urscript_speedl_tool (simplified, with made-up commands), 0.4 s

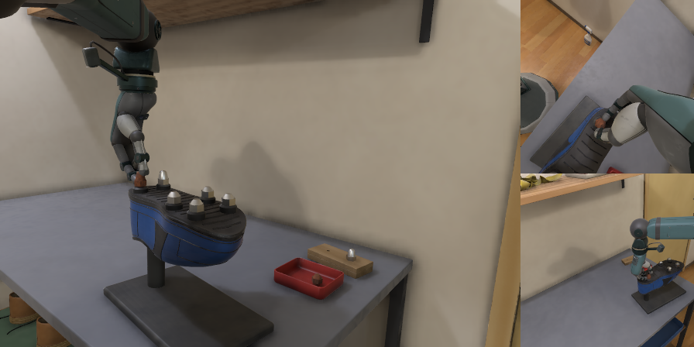R -197 112 600, 41 80 -44, -54 60 59, 9, tips 15 31 125, 16 65 126, 6 44 74. Base. Camera 328, 1 17 98, 100 -4 0

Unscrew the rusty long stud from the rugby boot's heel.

speedl(in_tool([0.005, 0.001, 0.003, 0.00, -0.27, -0.39]), a=5)
rq_move(255)
set_thumb([0.002, 0.022, -0.007])
set_index([0.002, -0.021, -0.007])
set_middle([0.000, 0.000, -0.008])
set_base([0.000, 0.000, 0.000])
